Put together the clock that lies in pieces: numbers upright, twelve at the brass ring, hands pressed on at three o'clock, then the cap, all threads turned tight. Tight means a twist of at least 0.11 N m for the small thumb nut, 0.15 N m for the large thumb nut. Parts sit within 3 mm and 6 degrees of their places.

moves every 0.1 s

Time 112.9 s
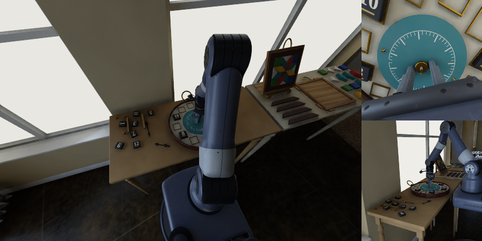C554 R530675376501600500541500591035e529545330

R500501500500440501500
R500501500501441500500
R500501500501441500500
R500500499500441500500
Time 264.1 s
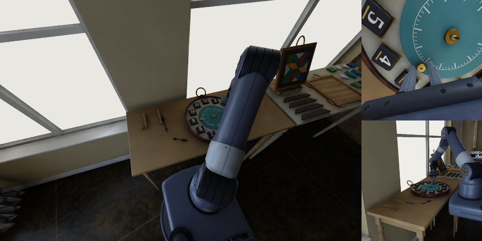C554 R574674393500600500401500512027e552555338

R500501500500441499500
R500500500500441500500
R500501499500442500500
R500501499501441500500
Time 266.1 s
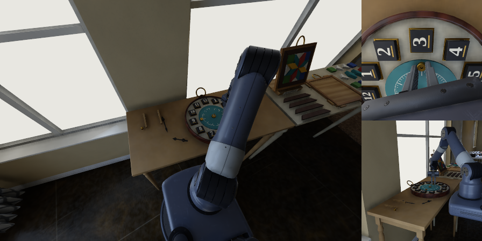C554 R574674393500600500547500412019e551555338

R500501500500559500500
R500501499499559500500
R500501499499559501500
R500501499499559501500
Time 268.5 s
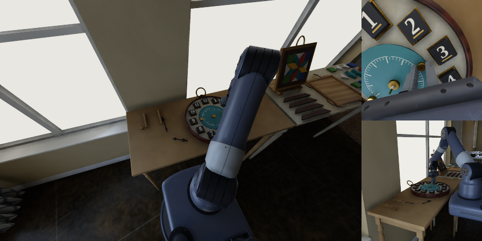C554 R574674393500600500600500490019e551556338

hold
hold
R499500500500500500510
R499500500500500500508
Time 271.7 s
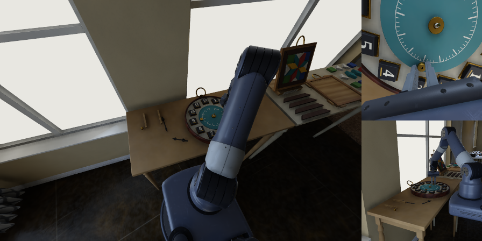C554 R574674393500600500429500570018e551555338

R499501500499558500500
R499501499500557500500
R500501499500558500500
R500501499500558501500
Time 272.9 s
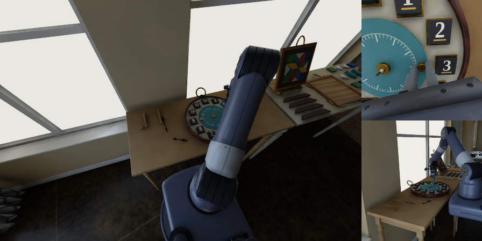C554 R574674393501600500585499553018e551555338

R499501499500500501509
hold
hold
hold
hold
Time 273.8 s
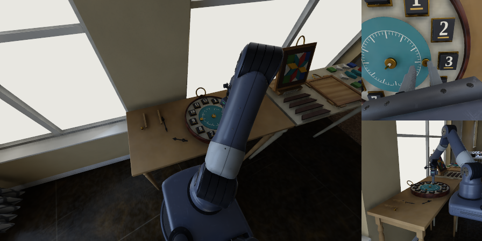C554 R570669391500600500583500556027e550552335

R469481479500489500500
R459486473500486500505
R454493470500484500500
R453499469500483500500
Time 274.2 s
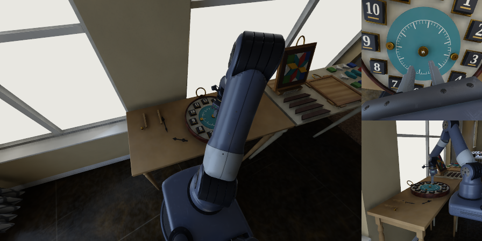C554 R552663379500600500569500572032e540542326

R452504469499483500500
R452507469499484500500
R452509469500484500500
R452509469500483501500
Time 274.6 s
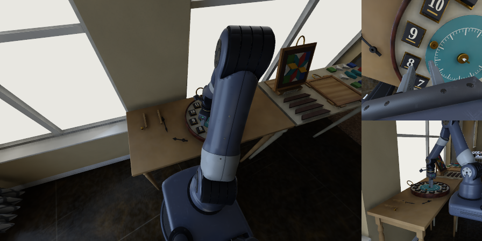C554 R531666366501600500549499587032e530537320

R452509469500483501500
R453509469500484501500
R454513469499485501500
R457516472499486500500
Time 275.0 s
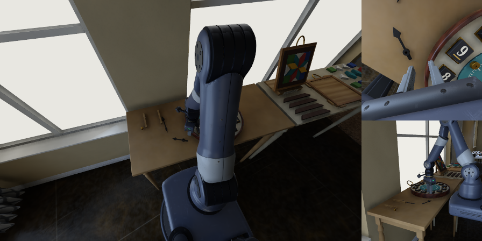C554 R511671352501600500526500597032e519536317

R468515480500489500500
R479513487500493501500
R490508494500497501500
R497504498
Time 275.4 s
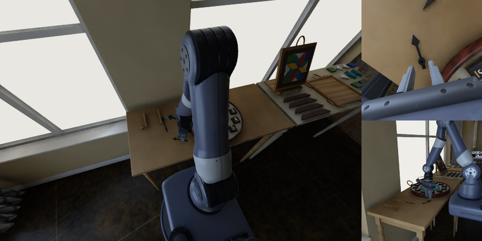C554 R503675347501600500517500599032e512537318

hold
hold
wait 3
R501501500
hold
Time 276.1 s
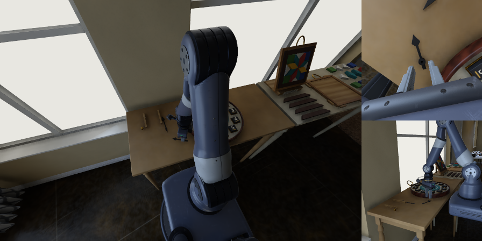C554 R503675347500600500517500599032e512538319

hold
hold
R500506500
R501512500
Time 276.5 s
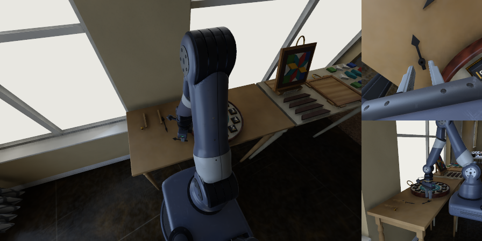C554 R503677348500600500517500599032e512538320

R501515501
R501515501
R500513500
R500511500
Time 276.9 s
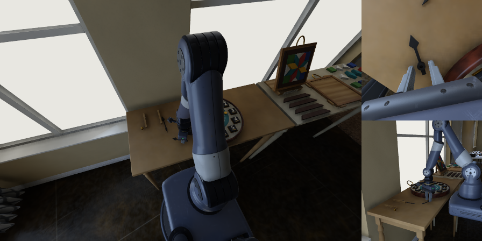C554 R504682348500600500517500599032e510542325

hold
R500502500
hold
R500501500500500500468
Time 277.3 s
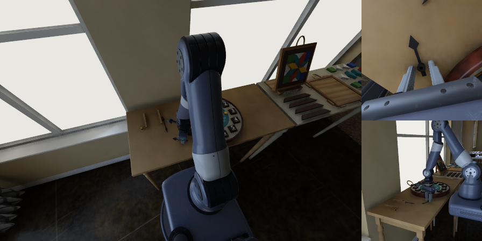C554 R504683348500600500517500599032e510543327

hold
hold
hold
hold
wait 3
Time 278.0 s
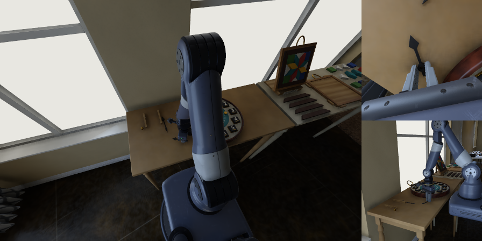C554 R504683348500600500517500599018e510543327

R501493499
R501484499500499500500
R501474500500497500500
R503468503500493500500
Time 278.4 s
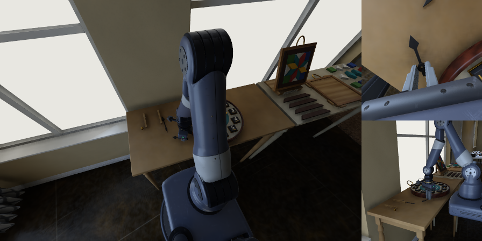C554 R504676348500600500515500599018e512538320

R510473507500481500500
R516483512500467500500
R521491517500457500500
R524495519500451500500
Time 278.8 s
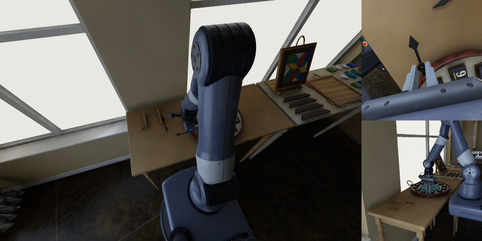C554 R510667353500600500471500596018e518534314

R525496519500448500500
R525497518500448499500
R524497519501449499500
R524497519501448500500
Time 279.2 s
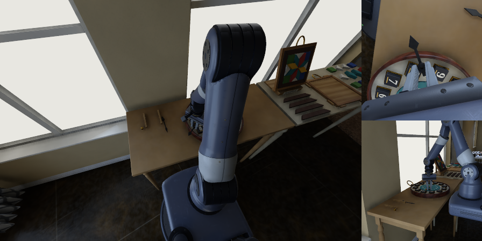C554 R521665361500600500412500548018e524535317

R525496519500448500500
R525496519500448499500
R525497519501447499500
R525497519501447500500
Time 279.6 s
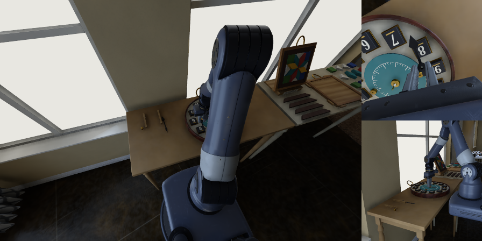C554 R532663370500600500404500471018e529537320

R524497518500449500500
R525498519500448499500
R525500519501448499500
R524501519501448500500
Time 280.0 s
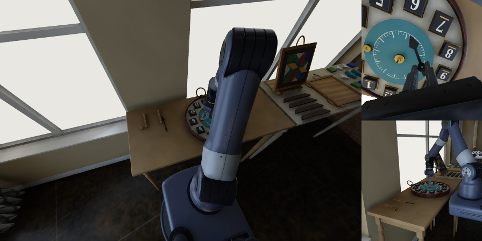C554 R542662378500600500453500412018e534540324

R524503518501449500500
R523504517500451500500
R518504514500462500500
R512504509501475499500
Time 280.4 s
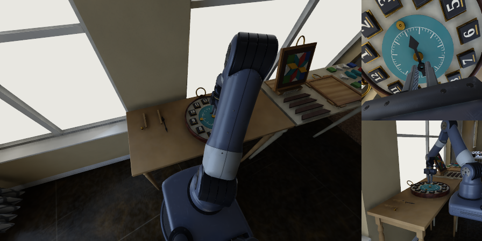C554 R552663385499600499519499402018e539544329

R506502504501487499500
hold
hold
hold
hold
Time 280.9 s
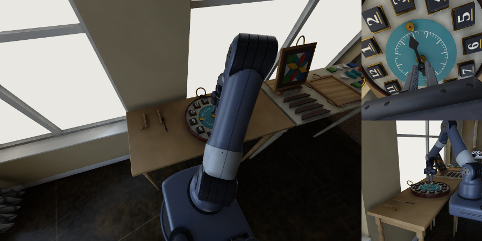C554 R553664386500600500530500405018e539544329

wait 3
R499505500500501500500
R499509501500502500500
R500511500
R500510500
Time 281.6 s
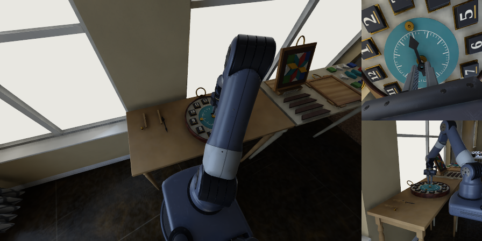C554 R553667386500600500529500404018e540546331

R500510500
R500510500
R500509499
R500507499
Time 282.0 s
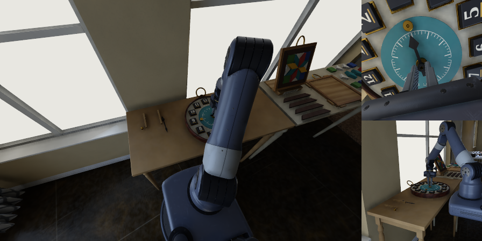C554 R553670386500600500529500404018e540548333

R500504500
hold
hold
R500502499
R500504499
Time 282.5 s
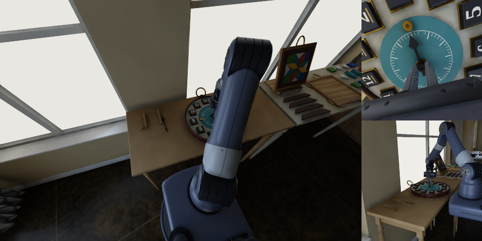C554 R553671386500600500529500404018e540548334

R500505500
R500505500
R500507500
R500508500
R500510499
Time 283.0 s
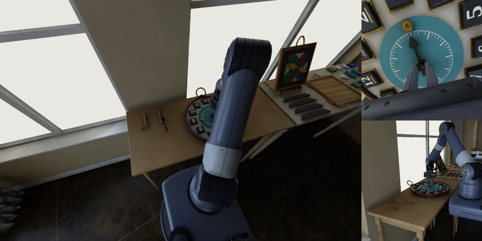C554 R553672387500600500529500404018e540549334

R500511499
hold
hold
R500508499
R500505499
R500502499
R500500499
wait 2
R500499499500500500510
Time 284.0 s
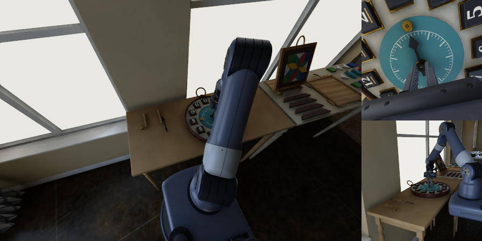C554 R553672386500600500529500404018e540548334

hold
hold
R500501500
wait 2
R499494500
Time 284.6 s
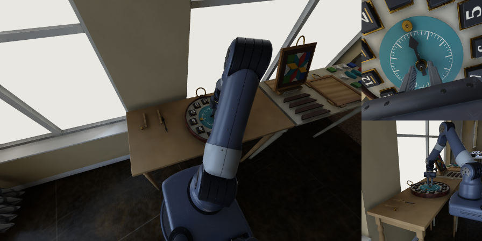C554 R553671386500600500529500404028e540548334

R498487500
R490482500
R478482499
R462490499500499500500
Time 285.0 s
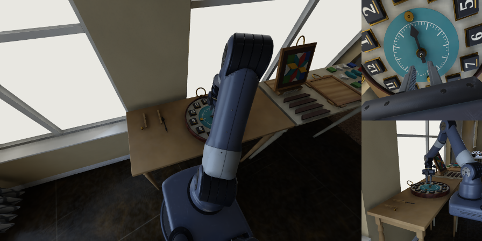C554 R546664386500600500529500404028e537544330

R451500499500499501504
R445506500500499501500
R444508500500499500500
R443509499
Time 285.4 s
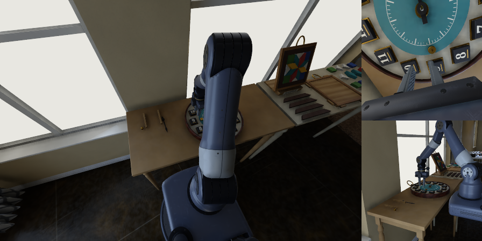C554 R522666386501600500531500405032e526544330

R444509499500499501500
R443509499500499501500
R444509500500499500500
R444510499
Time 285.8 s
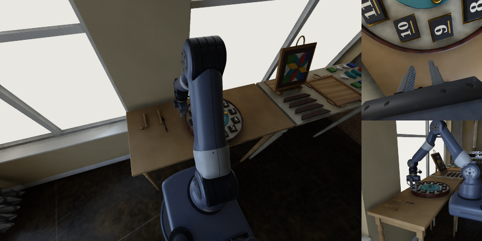C554 R497670386501600500532500405032e513547332

R445510499500499501500
R446511499
R449510500500499501500
R460508500
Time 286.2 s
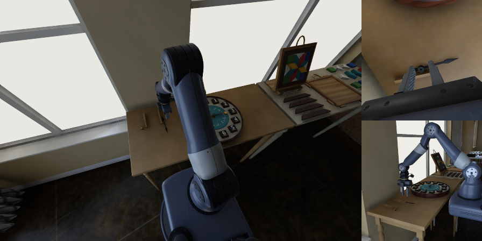C554 R474674386500600500533500406032e500552334

R473506500500499501500
R487504499
R496502499
hold
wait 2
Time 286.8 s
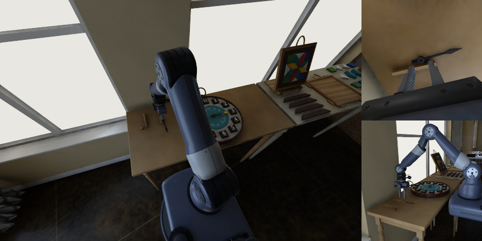C554 R469675386500600500534500406032e496555334

hold
R501500501
hold
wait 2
R502504500
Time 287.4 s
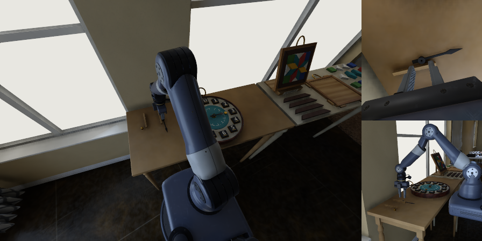C554 R469675386500600500534500406032e496555334

R503507500
R503509500
R503511500
R502513500
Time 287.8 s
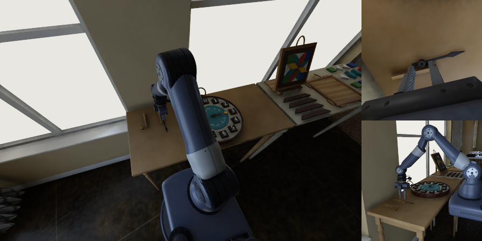C554 R471678386500600500534500406032e496556336

R501513500
R500512500
R501511500
hold
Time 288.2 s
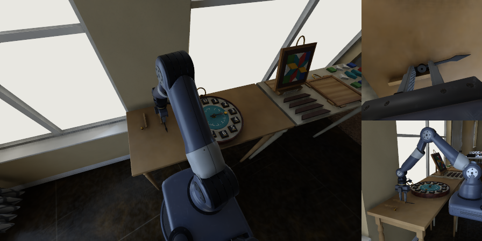C554 R471683386500600500534500406032e495559338

R500502500
R500501499500500500468
hold
hold
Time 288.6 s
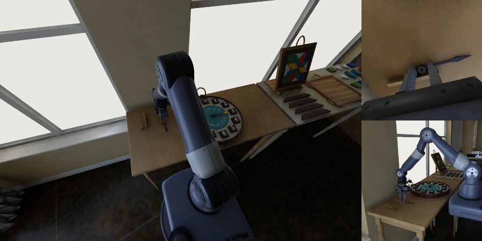C554 R471684386500600500534500406023e495560338

hold
hold
hold
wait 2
R501493500500501500500
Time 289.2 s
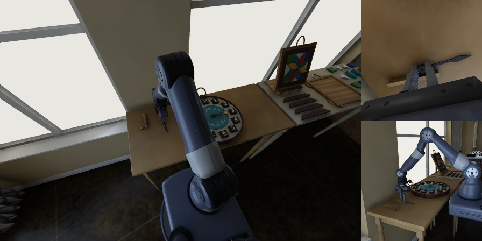C554 R471684386500600500534500406018e495559338

R503483500500503500500
R513473500500513500500
R524469500500526500500
R535474500499539500500
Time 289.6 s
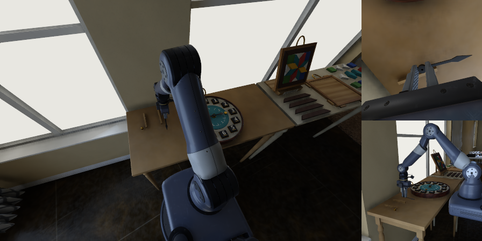C554 R476673386500600500513500401018e500552334

R543482499499547500500
R548489499499551499500
R548493499500553499500
R546495500500552499500
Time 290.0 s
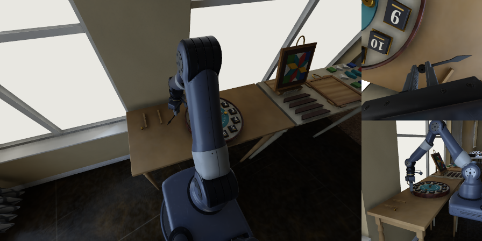C554 R496667386500600500441500419018e511546331

R546495500500552500500
R548495500499553500500
R548494500500552500500
R548495499500552499500
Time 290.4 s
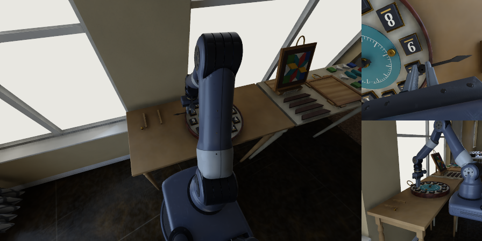C554 R516664386499600500401499484018e522543329

R547496499499553499500
R547498500499553500500
R547500500500552500500
R546502500500551500500
